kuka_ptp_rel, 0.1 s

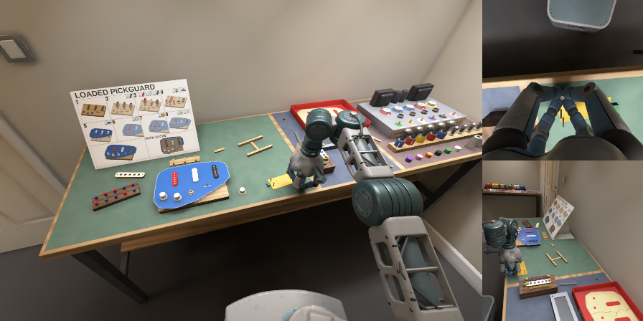R joints 104 -106 61 29 -69 90 18, 502 -79 19, 0 0 -100, 61 79 0, 4, tips 0 -13 157, 12 0 156, 0 11 157, -11 0 156. Torso joints 437. Base. Head -3 44. Camera 22 159 614, 72 -3 -69, -5 -100 0

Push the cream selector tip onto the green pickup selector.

PTP_REL {A1 -1.64, A2 0.86, A3 -2.18, A4 2.19, A5 0.94, A6 -0.01, A7 -0.16}
GRIP(0.0)
